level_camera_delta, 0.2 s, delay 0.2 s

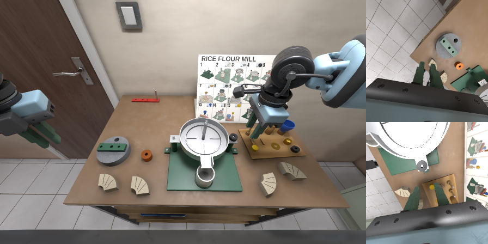R 229 333 276, 0 100 0, 3 0 100, 36. L -339 275 192, 0 100 0, 86 -1 51, 15. Base. Head 0 47. Camera 476, 0 73 68, 100 0 0

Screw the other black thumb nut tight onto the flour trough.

R606514500500557500504 L500500500 B500500500 E500499
